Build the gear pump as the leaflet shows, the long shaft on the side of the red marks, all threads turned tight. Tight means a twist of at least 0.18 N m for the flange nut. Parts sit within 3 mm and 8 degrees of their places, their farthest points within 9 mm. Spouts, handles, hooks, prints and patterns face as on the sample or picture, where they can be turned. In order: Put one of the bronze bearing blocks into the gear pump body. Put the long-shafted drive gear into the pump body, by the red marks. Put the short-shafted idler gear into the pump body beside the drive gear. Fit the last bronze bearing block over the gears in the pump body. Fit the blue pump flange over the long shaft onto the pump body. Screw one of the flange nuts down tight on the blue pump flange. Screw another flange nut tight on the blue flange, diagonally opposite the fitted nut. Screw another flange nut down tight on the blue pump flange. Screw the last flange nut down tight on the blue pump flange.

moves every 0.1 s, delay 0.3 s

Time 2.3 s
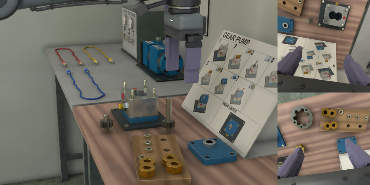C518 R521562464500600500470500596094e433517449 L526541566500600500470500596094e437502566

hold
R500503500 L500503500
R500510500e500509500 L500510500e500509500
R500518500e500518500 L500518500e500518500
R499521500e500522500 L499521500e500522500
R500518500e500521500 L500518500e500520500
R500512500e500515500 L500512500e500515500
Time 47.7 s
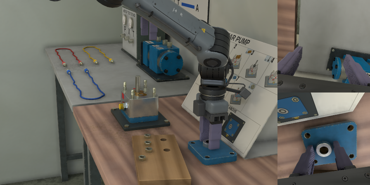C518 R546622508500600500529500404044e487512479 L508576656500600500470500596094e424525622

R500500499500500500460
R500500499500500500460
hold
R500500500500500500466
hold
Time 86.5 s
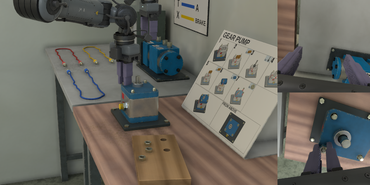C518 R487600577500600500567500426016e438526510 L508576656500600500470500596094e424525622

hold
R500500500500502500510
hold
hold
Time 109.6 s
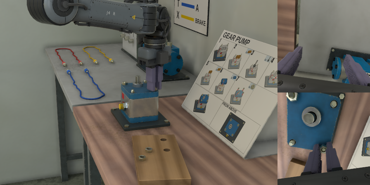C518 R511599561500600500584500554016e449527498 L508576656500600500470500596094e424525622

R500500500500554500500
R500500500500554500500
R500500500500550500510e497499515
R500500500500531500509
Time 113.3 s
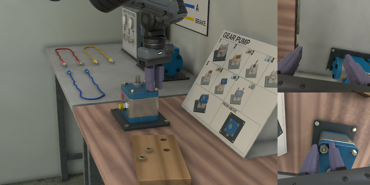C518 R511599561501600500427501432025e484516491 L508576656500600500470500596094e424525622

R500500500500446500500
R501499501500446500500
R500499500500446500500
R500500500500446500500
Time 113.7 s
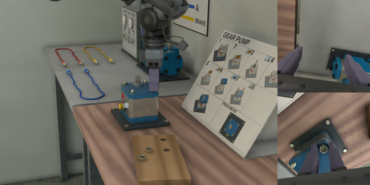C518 R511599560500600500502500400025e494510490 L508576656500600500470500596094e424525622

R500500500500446500500e513488504
R500500501500446500500
R499500500500446501500
R500500500500445501500
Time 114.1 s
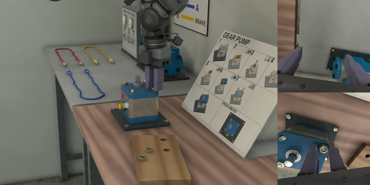C518 R511599561500600500575500434025e502503491 L508576656500600500470500596094e424525622

R500500500500445500500
R500500500500446500500
R500499500500446500500
R500499501500446500500
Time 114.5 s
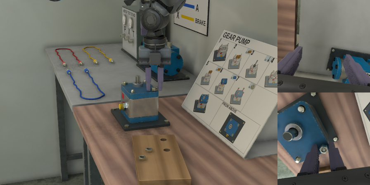C518 R511599561500600500599500512025e507497494 L508576656500600500470500596094e424525622

R499500501500449500500e515477516
R500500500500469500500
R501499499500490500500
hold
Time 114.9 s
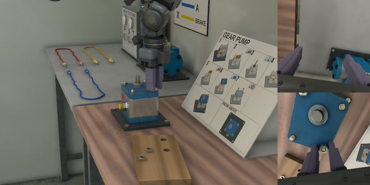C518 R511599561500600500558500582025e513490498 L508576656500600500470500596094e424525622

R500500500500500500475
hold
hold
hold
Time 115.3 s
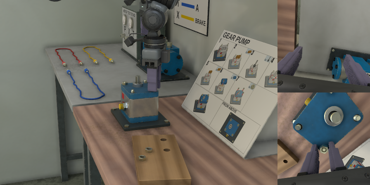C518 R511599560500600500533500595025e516485501 L508576656500600500470500596094e424525622

hold
hold
hold
hold
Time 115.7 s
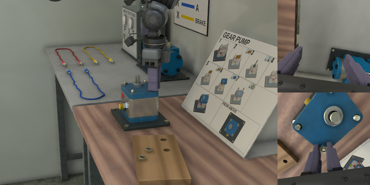C518 R511599561500600500532500595016e516485501 L508576656500600500470500596094e424525622

R500500500500523500500e502497503
R500500500500546500500
R500500500500553500500
R500500500500553500500
R500500500500554500500
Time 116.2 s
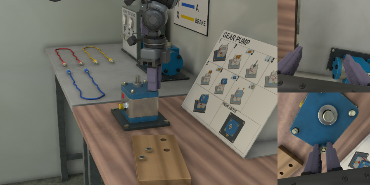C518 R511599561500600500554500584016e516485501 L508576656500600500470500596094e424525622

R500500500500554500500
R500500500500553500500
R500500500500553500500
R500500500501554500500
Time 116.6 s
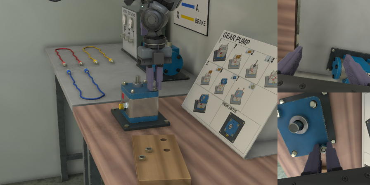C518 R511599561500600500599500517016e512491497 L508576656500600500470500596094e424525622

R500500500501553500500
R500500500500553500500
R500500500500554500500
R500500500500553500500
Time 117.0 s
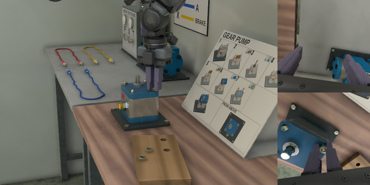C518 R511599561500600500580500439016e507498494 L508576656500600500470500596094e425525622

R500500500500553500500
R500500500500553500500
R500500500500553500500
R500500500500553500500
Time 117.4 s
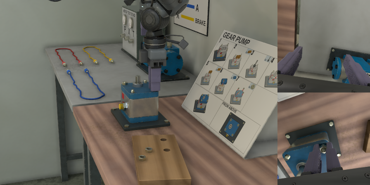C518 R511599561500600500510500401016e501504491 L508576656500600500470500596094e425525622

R500500500500554500500
R500500500500554500500
R500500501500553500500e477514502
R500500501500553500500e472517503
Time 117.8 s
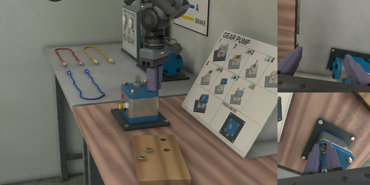C518 R511599561500600500434500425016e494510490 L508576656500600500470500596094e424525622

R500500501500553500500
R500500500500553500500
R500500501500553500500
R500500501500553500500
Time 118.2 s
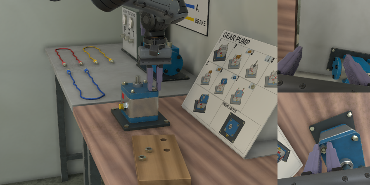C518 R511599561500600500400500498016e484516491 L508576656500600500470500596094e424525622

R500500501500553500500
R500500501500553500500
R500500500500553500500
R500500500500553500500
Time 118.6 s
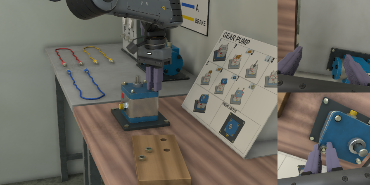C518 R511599561500600500430500572016e472522494 L508576656500600500470500596094e424525622

R500500500500553500500
R500500500500553500500
R500500500500554500500
R500500500500553500500
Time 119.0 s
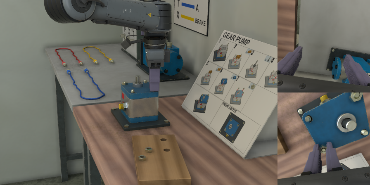C518 R511599561500600500505500600016e459526497 L508576656500600500470500596094e424525622

R500500500500553500500
R500500500500553500500
R500500500500553500500
R500500500500553500500
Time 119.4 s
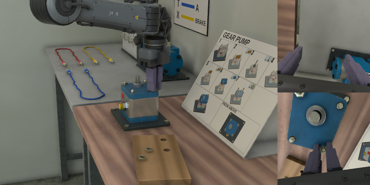C518 R511599561500600500577500564016e451527498 L508576656500600500470500596094e424525622

R500500500500553500500
R500500500500553500500
R500500500500551500500
R500500500500546500500e496498518
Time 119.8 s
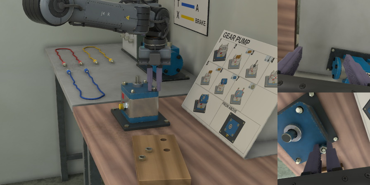C518 R511599561500600500599500487016e446527500 L508576656500600500470500596094e424525622

R500500500500538500500e497497522
R500500500500530500500e498497521
R500500500500523500500e499497520
R500500500500517500500
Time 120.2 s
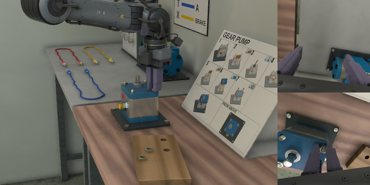C518 R511600561500600500565500424016e444527505 L508576656500600500470500596094e424525622

R500500500500513500500
R500500500500509500500
hold
hold
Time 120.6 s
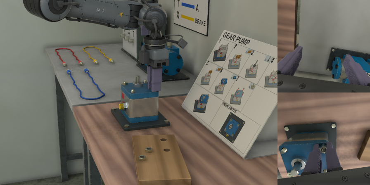C518 R511600561500600500539500408016e443526512 L508576656500600500470500596094e424525622

R500500500500502500510
hold
hold
hold
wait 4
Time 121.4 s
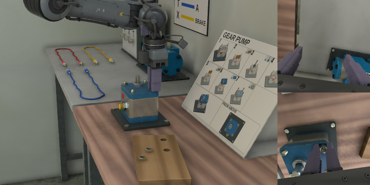C518 R511600561500600500535500406016e443526513 L508576656500600500470500596094e424525622

hold
hold
hold
hold
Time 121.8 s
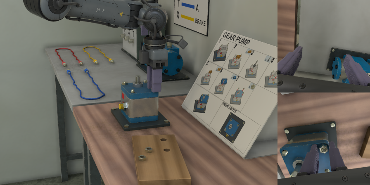C518 R511600561500600500534500406026e443526513 L508576656500600500470500596094e424525622

R500494500
R500486500500499500500
R501477497500494500500
R500473492500486500505
R499481484500472500500
R497492477500459500500
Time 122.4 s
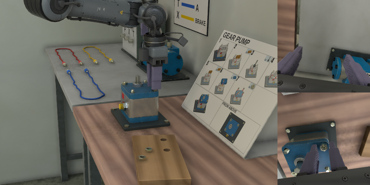C518 R511597561500600500534500406026e444526511 L508576656500600500470500596094e424525622

R496501473500451500500
R497507471500448500500
R498510471500447500500
R498510471500446500500
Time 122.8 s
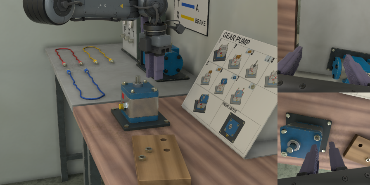C518 R510588554500600500569500427026e445527499 L508576656500600500470500596094e425525622

R498510471500446500500
R498510471500446500500
R497511471500445500500
R497511470500445500500
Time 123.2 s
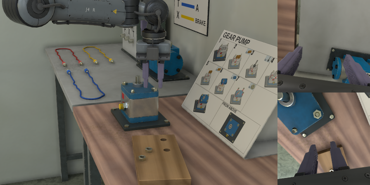C518 R509592541500600500600500501031e435527493 L508576656500600500470500596094e425525622

R497510470500446500500
R498510471500446500500
R498510471500446500500
R498510471500446500500
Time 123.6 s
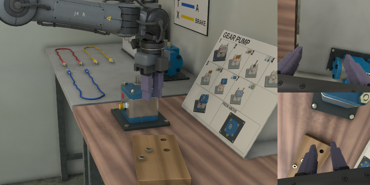C518 R508597528500600500566500575031e427525490 L508576656500600500470500596094e424525622

R497510471500446500500e507499481
R497510471500445500500e511498474
R498510470500445500500
R498511471500447500500
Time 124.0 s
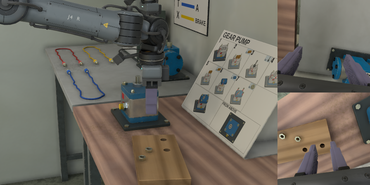C518 R507601515500600500489500599031e425525487 L508576656500600500470500596094e424525622

R498515474500452500500
R498518478500460501500
R498518487500476501500
R500515495500491500500
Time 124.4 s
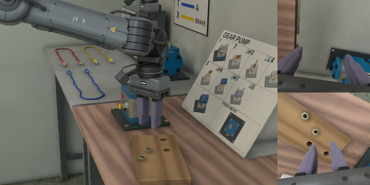C518 R506606502501600500418500558031e431522472 L508576656500600500470500596094e424525622

R500509500
R500502500500500500500
hold
hold
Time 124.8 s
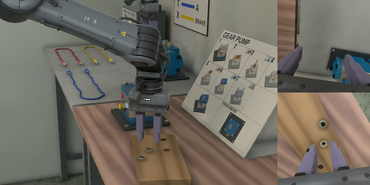C518 R505614495500600500402500521031e439518460 L508576656500600500470500596094e424525622

R500504500500500500496
R500507500
R500509500
R500511501
